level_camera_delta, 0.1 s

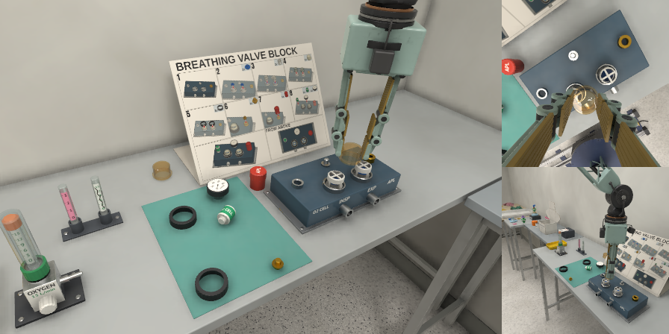R 227 354 599, -1 100 -1, 99 1 -17, 41. Base. Camera 512, 2 57 82, 100 -4 0

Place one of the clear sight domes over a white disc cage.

R537507526501500499495 B500500500
